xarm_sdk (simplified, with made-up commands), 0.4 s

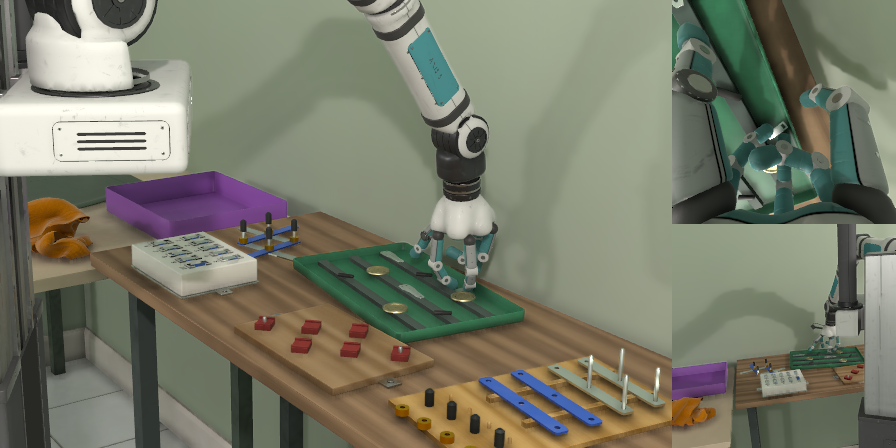R 600 401 23, 10 14 -98, 59 -81 -5, 87, tips 0 -112 135, 41 -13 147, -12 -17 94, -13 18 147, -21 -7 146. Camera 193 -1296 634, 11 95 -29, 99 -11 1
arm.set_servo_cartesian([599.7, 401.1, 23.1, -176.9, -9.7, 35.6])
arm.set_gripper_position(467)
arm.move_thumb(0.0, -111.6, 134.6)
arm.move_index(41.3, -13.4, 146.9)
arm.move_middle(-11.9, -16.6, 93.5)
arm.move_ring(-12.9, 18.1, 147.4)
arm.move_little(-21.1, -7.0, 146.4)

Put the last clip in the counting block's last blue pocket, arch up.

arm.set_servo_cartesian([600.7, 398.6, 23.1, -176.9, -9.5, 27.4])
arm.set_gripper_position(476)
arm.move_thumb(0.0, -114.2, 133.1)
arm.move_index(41.1, -13.4, 147.0)
arm.move_middle(-12.3, -17.1, 93.7)
arm.move_ring(-12.8, 17.8, 147.2)
arm.move_little(-21.2, -7.1, 146.3)
